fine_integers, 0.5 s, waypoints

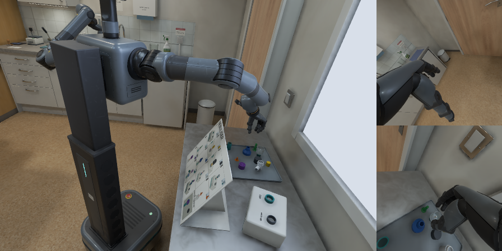R 524 -553 964, -1 0 -100, 86 -51 -1, 34, tips 16 21 124, 26 72 124, 6 72 124, -13 40 67. L 343 494 1264, 0 0 -100, -100 0 0, 96, tips 17 13 122, 29 -106 123, 6 -107 125, -18 -107 121. Base. Camera -500 -783 1526, 72 47 -50, 59 -81 8
52373,-55336,96415,-27300,-15508,129,3414,1645,2145,12368,2584,7217,12425,560,7201,12441,-1311,4028,6669,34321,49367,126358,22202,-22216,10,9600,1686,1271,12194,2906,-10604,12347,560,-10696,12458,-1799,-10700,12100,0,0,0

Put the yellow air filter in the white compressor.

48667,-69050,86458,-29326,-11464,239,3424,1651,2113,12373,2631,7231,12430,560,7219,12447,-1313,4027,6679,34337,49376,126347,22205,-22217,2,9600,1686,1271,12194,2907,-10604,12347,560,-10696,12458,-1799,-10700,12100,-2,0,1
